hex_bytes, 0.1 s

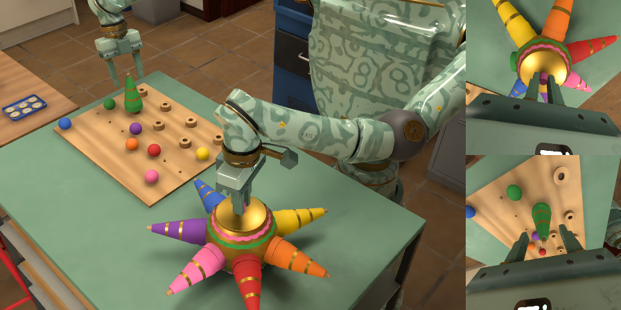R -297 720 1159, 15 97 -21, 82 0 58, 62. L 6 687 650, -1 100 1, -46 0 -89, 16. Base. Camera 1700, -1 65 76, 100 2 0

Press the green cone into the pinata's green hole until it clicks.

8187FB86D80080080077C800800800800800800FFF800800800
